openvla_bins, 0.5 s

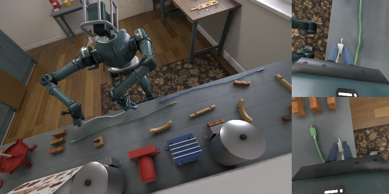R -505 204 989, -24 64 73, -28 -77 58, 19. L -85 74 983, 58 39 72, 18 80 -57, 19. Base. Camera 880, -19 -55 -82

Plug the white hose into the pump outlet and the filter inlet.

179 86 71 115 90 69 0 154 99 85 141 166 185 1 128 128 128
